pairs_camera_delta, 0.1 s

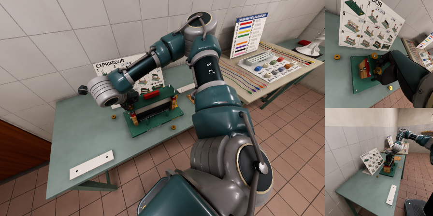R -164 -9 536, 0 62 79, 18 -77 61, 18, tips 12 29 124, 24 60 124, 7 64 126, -10 41 58, -21 40 52. Base. Head -43 52. Camera 609, 0 -62 -79

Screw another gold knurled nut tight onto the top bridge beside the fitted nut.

position x=+2 y=+1 z=+0 rotation rx=-0.1 ry=+0.9 rz=+1.2 grip=-15 thumb thumb_x=+9 thumb_y=+29 thumb_z=-12 index index_x=-2 index_y=-11 index_z=-4 middle middle_x=-2 middle_y=-20 middle_z=-10 ring ring_x=-1 ring_y=+1 ring_z=-1 little little_x=+0 little_y=+1 little_z=-1 | base forward=+0 left=+0 turn_left=+0.0
